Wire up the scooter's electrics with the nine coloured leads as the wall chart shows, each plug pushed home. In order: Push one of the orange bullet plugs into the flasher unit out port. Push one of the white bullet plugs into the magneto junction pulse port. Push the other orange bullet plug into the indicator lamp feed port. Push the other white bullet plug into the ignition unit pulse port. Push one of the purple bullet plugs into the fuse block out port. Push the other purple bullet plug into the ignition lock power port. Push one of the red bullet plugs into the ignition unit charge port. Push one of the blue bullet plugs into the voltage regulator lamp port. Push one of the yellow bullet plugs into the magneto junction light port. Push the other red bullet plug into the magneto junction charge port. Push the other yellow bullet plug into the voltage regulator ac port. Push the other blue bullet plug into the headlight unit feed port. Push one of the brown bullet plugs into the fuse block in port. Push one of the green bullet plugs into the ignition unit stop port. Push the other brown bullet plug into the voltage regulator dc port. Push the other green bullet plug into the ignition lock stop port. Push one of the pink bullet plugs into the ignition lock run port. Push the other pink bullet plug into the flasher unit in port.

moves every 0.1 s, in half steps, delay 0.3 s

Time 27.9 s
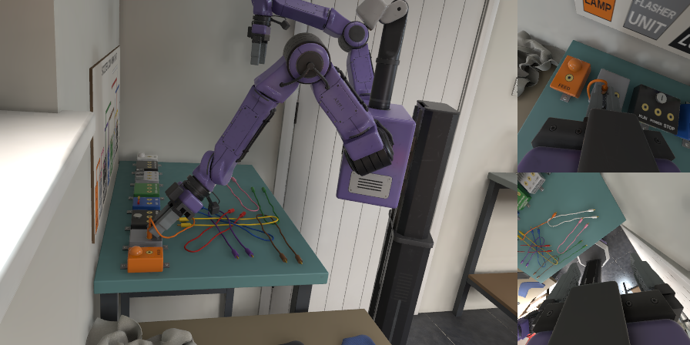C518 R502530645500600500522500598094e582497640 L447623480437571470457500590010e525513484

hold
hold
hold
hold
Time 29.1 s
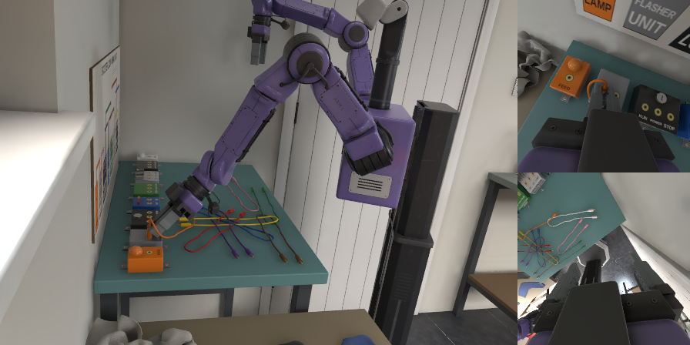C518 R502530645500600500522500598094e582497640 L447623480437571470457500590010e525513484

hold
hold
hold
hold
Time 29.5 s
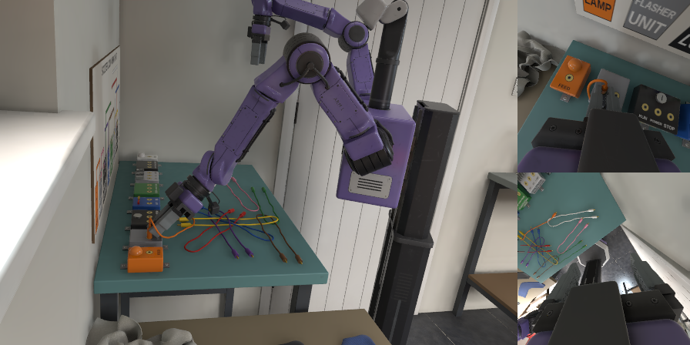C518 R502530645500600500522500598094e582497640 L447623480437571470457500590010e525513484

hold
hold
hold
hold
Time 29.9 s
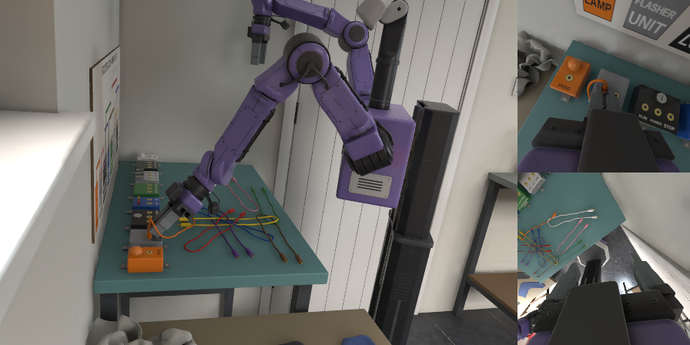C518 R502530645500600500522500598094e582497640 L447623480437571470457500590010e525513484

hold
R488524493500498497460 L502512501e501498508
R483548486499492494460 L500502500e506492512
R474584479499476486460 Le506490512
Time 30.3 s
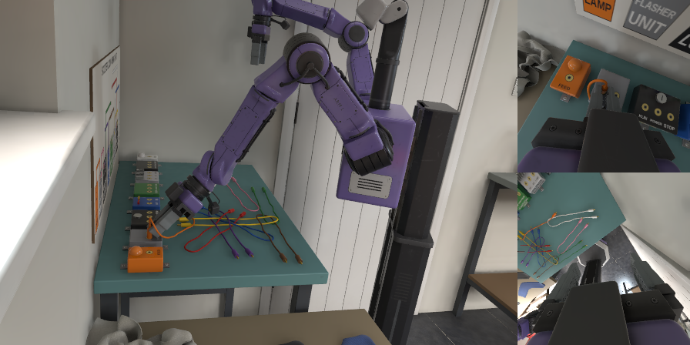C518 R502530645500600500522500598094e582497640 L447623480437571470457500590010e525513484

R471610476498460477460 L500500500
R469630472498444470467
R466638469501436464500 L502500501501500498510
R466644469503430461500 L502500501501500498506
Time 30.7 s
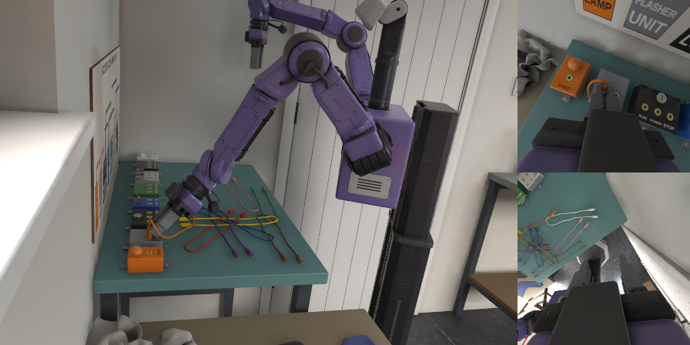C518 R500535643502600500519500598054e580498641 L447623480438573471457500590010e525512485

R464644468506430461500 L503498503
R464644468510428462500 L513486506
R462644467515428463500 L526470513500502500500
R464644468518428465500 L542448524504506495500
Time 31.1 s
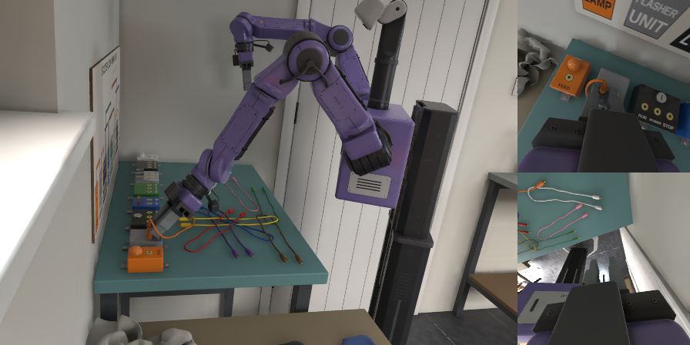C518 R494556639520598503487499599021e568503640 L447623480439574471457500590016e525512486

R464638468521432468500 L556436533506510487500e575438561
R470618473519442474500 L553440533507512482500e572440592
R476594478518452481500 L543452530508512481500e561456599
R480576484516462487500 L528462526508512484500e547470569
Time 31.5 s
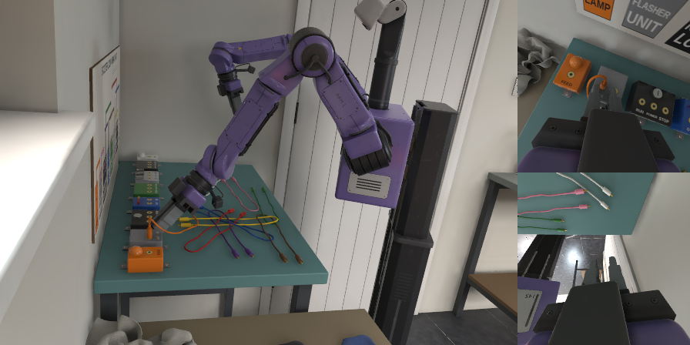C518 R489578634536591520451500587021e551513633 L450619482439574472458500591016e529508487

R481568485513466490500 L521468522507512485500e543480486
R481570485514466489500 L521468525508514484504e541492402
R481578485517462488500 L526468529509516479500
R480588486520456488500 L533464532510520472500e542502388
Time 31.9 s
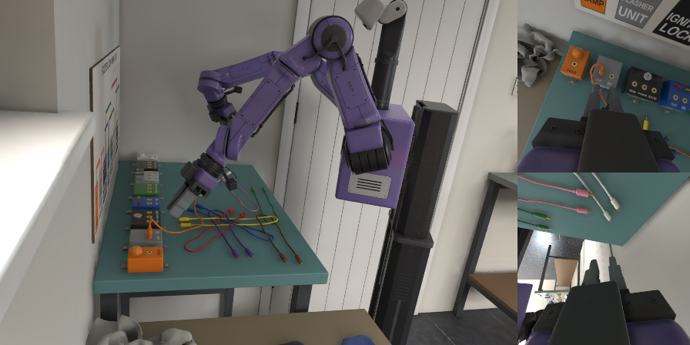C518 R484595630538583539428500569021e541522625 L458611486445581479464500593016e540500499

R483588489519460490500e473554470 L535464536508520471500e539490477
R488580498515468491500e477548487 L534464538507520472500e533476561
R493570505509478495500 L530464540506518474500e526474604
R497562507507484498500 L527462540506518477500e523480614
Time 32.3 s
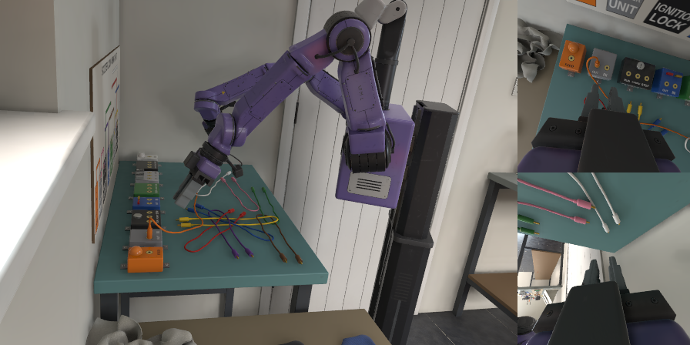C518 R482606628535577554416500554021e537530619 L461606490451586486471499596020e546499484

R499554507504488498500 L529456544507522472500e521488610
R502546507 L532452549508526468500e520494599
R502532507 L537446559507530462500e515498579
L541444564504530460500e510502557
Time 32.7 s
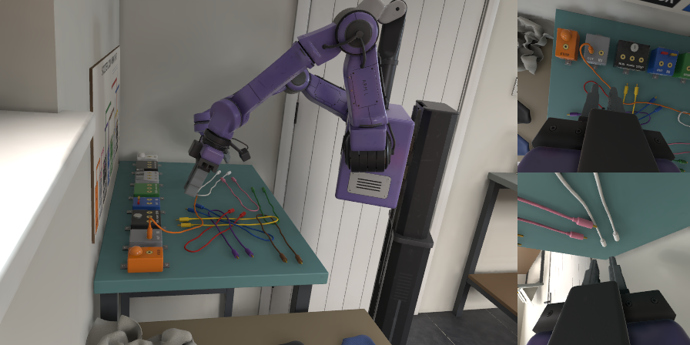C518 R480618628529572563409501541021e533537617 L466600496464593493480500598020e551496494

L542442565503530458500e503502534
L542444560501530457500
R501500498502500501500 L541444557500530456500
L543444555497530456500
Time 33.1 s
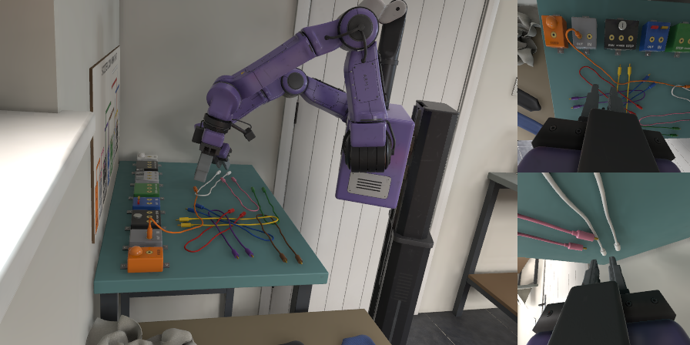C518 R480624629527571565407501538021e532540617 L472592504480598500494498600020e554495508

L543442558496528458500
L542442560495526462500
L538448554494520469500
R500498500 L533458545495514481500
